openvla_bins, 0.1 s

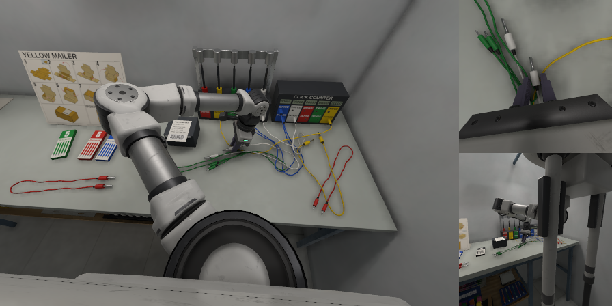R 18 -27 714, -30 59 75, -11 -80 58, 21. Base. Head 4 54. Camera 585, 0 -59 -81

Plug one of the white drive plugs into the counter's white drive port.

128 128 128 128 128 128 0 128 128 128 128 128
